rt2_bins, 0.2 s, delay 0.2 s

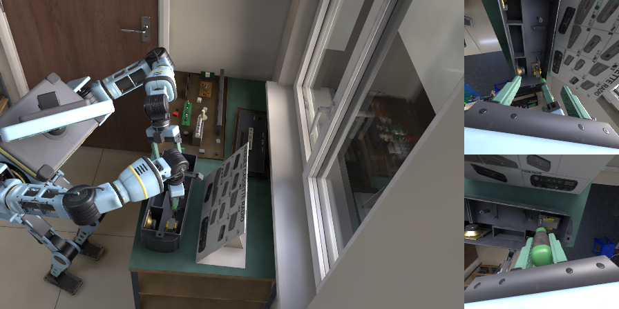R 580 24 216, 0 0 -100, 62 -79 0, 29. L 499 135 288, 37 -30 -88, 93 11 36, 80. Base. Camera 943 -758 1461, -15 65 -75, 92 36 13

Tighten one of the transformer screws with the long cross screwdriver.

0 127 128 127 130 127 43 255 128 128 128 128 128 128 69 128 128 128
